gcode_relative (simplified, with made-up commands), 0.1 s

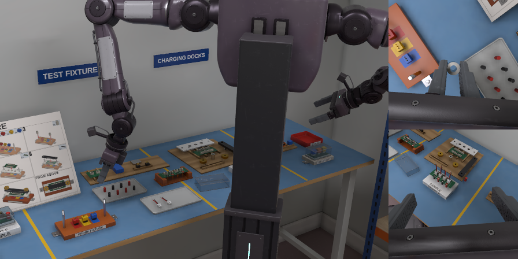R 347 -154 280, 21 83 -52, 97 -10 22, 110. L -37 511 118, -5 38 -92, 99 13 0, 16. Base. Camera -1461 -111 922, 90 20 -38, 23 -97 2

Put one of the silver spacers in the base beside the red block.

T2 G91 G1 X-23.0 Y8.9 Z-0.2 A0.0 B-0.1 C4.4 S8.7
